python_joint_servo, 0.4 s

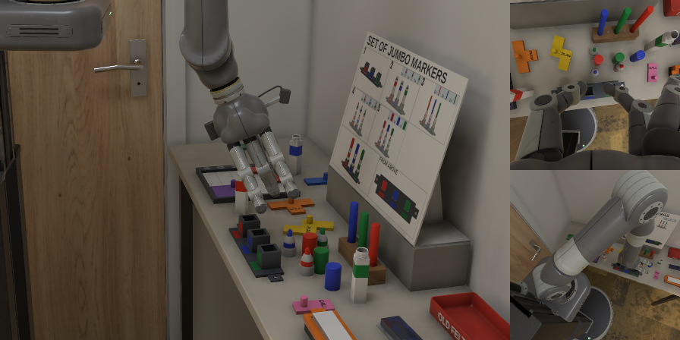R joints 34 47 2 133 -20 -28 89, 478 -193 150, 43 -2 -90, 3 -100 4, 28, tips 0 -27 176, 30 123 159, 0 24 178, -30 123 159. Torso joints 970. Base. Camera 328 -1582 691, 8 93 -35, 100 -8 3
arm.servo_j([0.596, 0.815, 0.040, 2.315, -0.348, -0.484, 1.555])
arm.gripper.move(0.028)
arm.move_thumb(0.000, -0.027, 0.176)
arm.move_index(0.030, 0.123, 0.159)
arm.move_middle(0.000, 0.024, 0.178)
arm.move_ring(-0.030, 0.123, 0.159)
torso.move(0.970)
base.move(0.000, 0.000, 0.000)

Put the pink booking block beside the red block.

arm.servo_j([0.614, 0.833, -0.007, 2.215, -0.215, -0.434, 1.659])
arm.move_index(0.030, 0.125, 0.156)
arm.move_middle(0.000, 0.025, 0.178)
arm.move_ring(-0.030, 0.126, 0.157)
